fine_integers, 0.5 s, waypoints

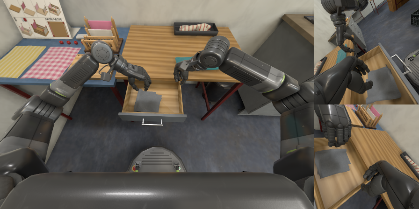R 486 -115 878, -10 0 -99, 86 50 -9, 16, tips 15 31 124, 21 62 126, 4 63 126, -13 63 122, -27 65 109. L 446 80 868, -4 -5 -100, -7 100 -5, 26, tips 15 -26 124, 21 -67 125, 4 -67 125, -12 -68 121, -28 -70 109. Base. Head 0 54. Camera 118 1 1290, 49 0 -87, 0 -100 0
48618,-11511,87795,-15262,-26440,789,1628,1522,3108,12433,2111,6198,12562,387,6276,12559,-1284,6296,12193,-2711,6516,10925,44622,8013,86811,1118,-30925,805,2631,1519,-2607,12413,2111,-6749,12539,387,-6728,12534,-1246,-6829,12114,-2773,-6978,10911,0,0,0,-2,9488

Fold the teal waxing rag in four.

48692,-11375,87744,-15258,-26439,783,1659,1519,3118,12433,2118,6282,12565,393,6265,12586,-1282,6303,12191,-2720,6531,10928,44622,8013,86811,1122,-30922,800,2665,1512,-2599,12414,2115,-6755,12538,364,-6756,12531,-1243,-6835,12111,-2798,-6997,10869,6721,-12946,339,7,9487
